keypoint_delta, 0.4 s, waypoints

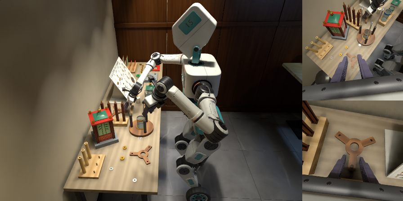R -258 1042 1407, -50 87 3, 6 0 100, 46. L -39 691 908, -33 87 37, 75 0 66, 34. Base. Camera 1060, -2 56 83, 100 3 0

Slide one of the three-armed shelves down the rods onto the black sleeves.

R500500500502500538498499464 L500500499500500502500500502 B500500500
